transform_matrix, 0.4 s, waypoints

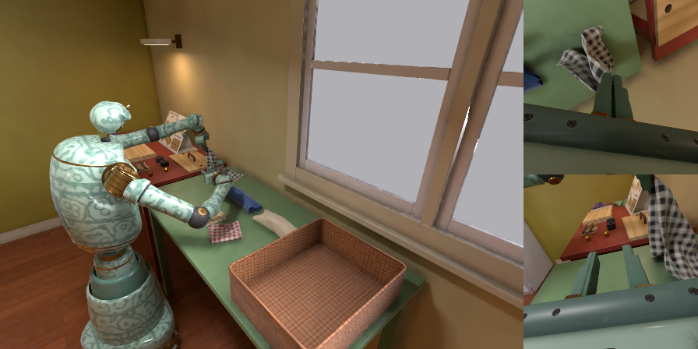R 536 -9 174, 0 100 -4, 100 0 0, 32. L 630 174 231, 32 23 -92, 53 76 38, 2. Base. Camera -78 -1315 819, 55 72 -43, 79 -61 0
right matrix: 0.004 1.000 -0.004 0.536 0.041 0.003 0.999 -0.009 0.999 -0.004 -0.041 0.174; gripper: 0.032
left matrix: -0.786 0.529 0.320 0.630 0.606 0.761 0.232 0.174 -0.121 0.376 -0.919 0.231; gripper: 0.002
base: 0.000 0.000 0.000

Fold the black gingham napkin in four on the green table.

right matrix: 0.004 1.000 -0.003 0.535 0.042 0.003 0.999 -0.009 0.999 -0.004 -0.042 0.174
left matrix: -0.775 0.533 0.339 0.594 0.609 0.773 0.178 0.170 -0.167 0.344 -0.924 0.318; gripper: 0.000
